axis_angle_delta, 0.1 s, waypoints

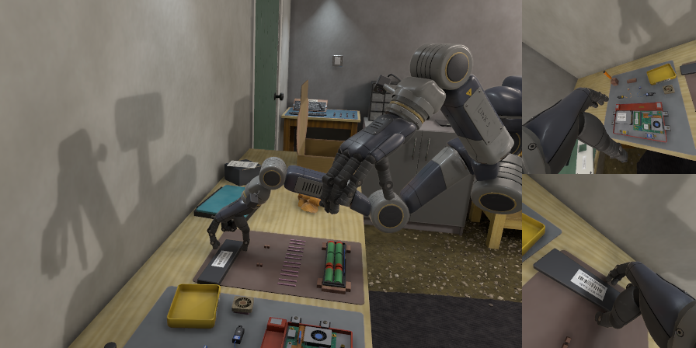R 660 -465 37, -2 1 -100, 83 -56 -2, 64, tips 15 7 124, 24 86 125, 7 86 125, -10 40 66, -21 39 60. L 568 -34 327, 0 0 -100, -100 0 0, 96, tips 15 12 123, 21 -106 124, 4 -106 125, -13 -107 122, -28 -104 102. Base. Camera 939 497 572, -34 -89 -32, -94 35 2

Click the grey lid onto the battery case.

right position: 1.6 1.3 0.0; rotation: -0.25 -0.21 0.95 0.5; gripper: 6.3; thumb: 0.0 0.0 0.0; index: 0.0 0.0 0.0; middle: 0.0 0.0 0.0; ring: 0.0 0.1 -0.1; little: 0.0 0.0 0.0
left position: 0.0 0.0 0.0; rotation: -0.81 -0.58 0.02 0.1
base: 0.0 0.0 0.0
